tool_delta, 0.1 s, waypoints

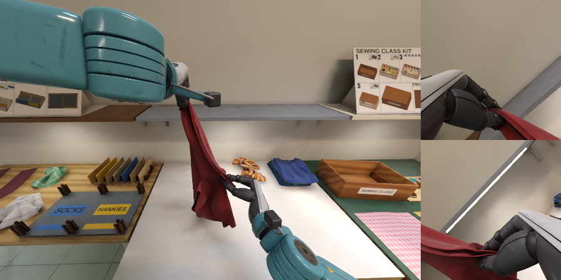R 44 296 315, -83 0 56, 56 0 83, 0, tips 15 36 126, 21 50 125, 4 52 126. L -68 81 364, -1 77 64, 1 64 -77, 0, tips 16 -42 125, 22 -53 126, 3 -46 125. Base. Head 0 28. Camera 1368, 0 46 89, 100 0 0

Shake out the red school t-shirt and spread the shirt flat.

R500500500500499501499t504536483i497477489m501490495 L500500500500500500501t502468484i497523489m501511494 B500500500 E500501
